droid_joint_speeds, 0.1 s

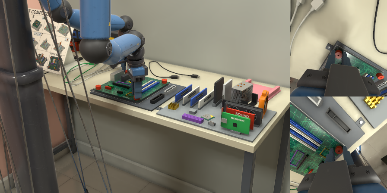R joints -15 -17 102 0 -85 53, 315 -154 864, 0 0 -100, -62 -78 0, 29. L joints -20 21 57 0 -78 41, 525 57 860, 0 0 -100, 37 -93 0, 23. Torso joints 845. Base. Camera -798 -1001 1489, 74 53 -42, 58 -82 -3

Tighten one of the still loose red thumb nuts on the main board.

[-0.01, 0.01, -0.02, 0.00, 0.01, -2.07, 0.69, 0.00, 0.04, -0.07, -0.01, 0.00, -2.23, 0.82, 0.000, 0.000, 0.000, 0.00]
